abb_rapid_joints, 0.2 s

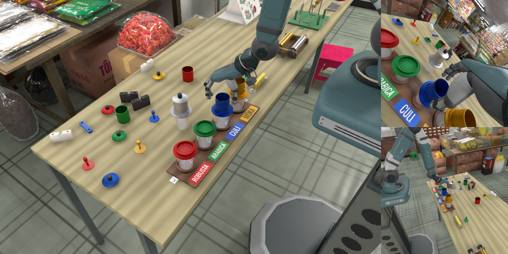R joints -17 34 140 -32 0, 446 136 139, 1 1 -100, 96 29 1, 70, tips 15 3 125, 24 88 125, 6 89 125. Torso joints 771. Base. Camera -3 754 775, 49 -50 -71, -75 -66 -5
MoveAbsJ [-17.2,34.1,140.4,-32.2,0.2], vmax, fine, tool0;
g_MoveTo 70.2;
Set_thumb [15.0,3.2,124.5];
Set_index [24.2,88.3,125.4];
Set_middle [6.1,88.5,125.2];
Set_torso [771.2];
Set_base [0.0,0.0,0.0];

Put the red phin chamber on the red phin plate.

MoveAbsJ [-16.5,28.9,140.9,-28.0,-0.2], vmax, fine, tool0;
g_MoveTo 69.8;
Set_thumb [15.0,4.3,124.6];
Set_index [24.2,89.0,125.3];
Set_middle [6.1,88.8,125.4];
Set_base [0.2,0.0,0.0];
